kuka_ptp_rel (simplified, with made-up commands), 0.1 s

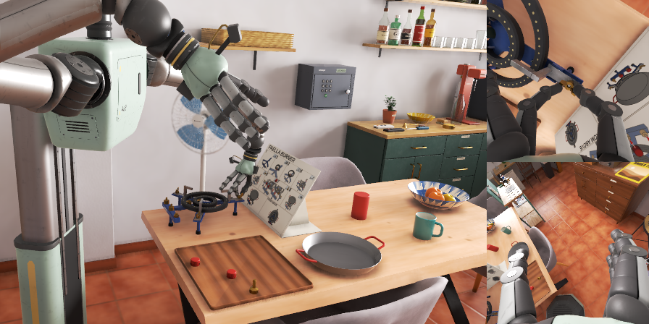R joints 53 103 -16 131 -67 4 -131, 496 -410 642, 79 9 -60, -4 -98 -19, 126, tips 0 -75 145, 23 74 147, 0 74 147, -23 74 147. L joints 72 61 -118 50 -62 26 -41, 393 619 104, -20 -13 -97, 54 81 -22, 17, tips 0 18 145, 23 -103 129, 0 -16 147, -23 -103 129. Torso joints 885. Base. Camera 538 -1171 789, -7 95 -29, 99 10 6

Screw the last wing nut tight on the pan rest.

R: PTP_REL {A1 0.06, A2 0.05, A3 -0.06, A4 0.02, A5 0.04, A6 0.02, A7 0.01}
L: PTP_REL {A1 1.43, A2 -0.05, A3 -2.67, A4 0.83, A5 1.30, A6 0.95, A7 -10.64}
L: GRIP(14.5)
